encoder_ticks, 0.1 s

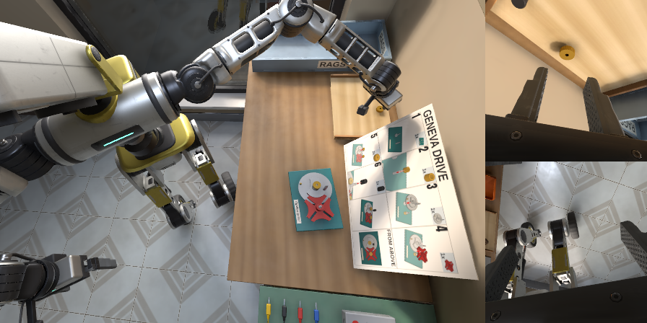R joints 104 59 -89 126 -77 96 -113, 344 -211 235, 0 0 -100, 0 -100 0, 110. L joints 40 105 -71 73 -99 56 -104, 211 777 118, -7 46 -88, -99 -10 2, 40. Torso joints 413. Base. Camera 497 197 824, -39 8 -92, 42 90 -10
3228,2720,1037,3476,1175,3143,765,110,2508,3241,1235,2876,925,2690,860,40,413,0,0,2048

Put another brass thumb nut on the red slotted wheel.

3228,2720,1036,3476,1175,3144,765,110,2493,3145,1260,2697,891,2698,880,40,413,0,0,2048
